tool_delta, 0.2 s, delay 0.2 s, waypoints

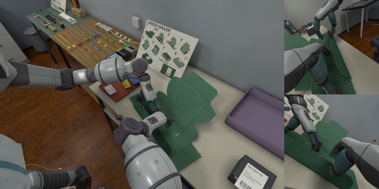R 36 714 395, 21 97 15, 80 -26 54, 42, tips 22 28 153, 30 90 155, 6 91 154. L -31 770 562, -15 98 -12, -58 1 82, 119, tips 23 32 141, 29 -143 143, 8 -152 137. Base. Camera 778, -6 75 65, 100 7 0

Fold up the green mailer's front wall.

R479450492488500500496t501504500i500499500m500499500 L500500515495502498500t498493504i500501501m498504504 B500500500
